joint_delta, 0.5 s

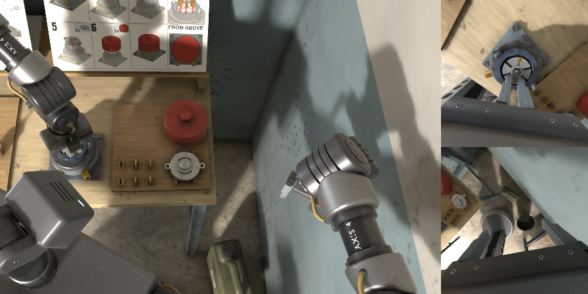R joints -16 140 35 117 -72 46 147, 402 -374 341, 0 0 -100, 0 -100 0, 110. L joints 115 27 -121 142 -61 -1 79, 356 207 83, 1 0 -100, 86 -50 1, 14. Torso joints 650. Camera 17 -257 1210, 43 11 -90, 44 -89 10

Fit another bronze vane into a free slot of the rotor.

R500499499499500500498500 L523482523484501542483500
